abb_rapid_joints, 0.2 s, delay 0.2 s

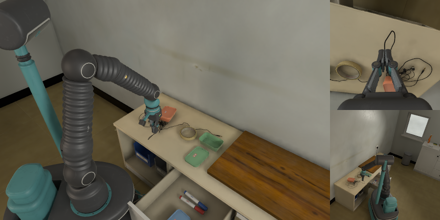R joints -46 11 125 0 43 -14, 346 300 468, 1 0 -100, -87 50 0, 0. Torso joints 89. Camera 399 -596 1282, 0 79 -61, 100 -4 -4
MoveAbsJ [-46.4,11.1,125.2,-0.1,43.3,-13.5], vmax, fine, tool0;
g_MoveTo 0.5;
Set_torso [89.2];

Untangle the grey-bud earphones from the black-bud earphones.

MoveAbsJ [-47.0,7.1,126.1,-0.1,46.8,-13.0], vmax, fine, tool0;
g_MoveTo 0.0;
